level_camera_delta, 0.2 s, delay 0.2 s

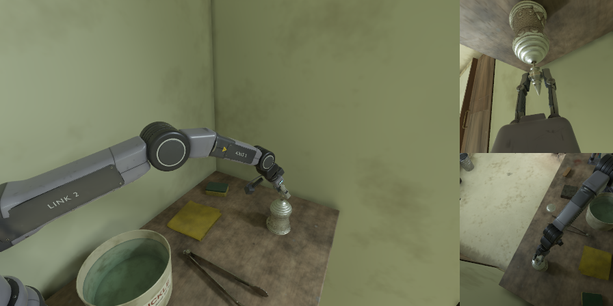R 180 441 599, 47 82 32, -57 0 82, 24. Camera 1478, 0 44 90, 100 0 0

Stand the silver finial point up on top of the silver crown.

R500508500500500500486
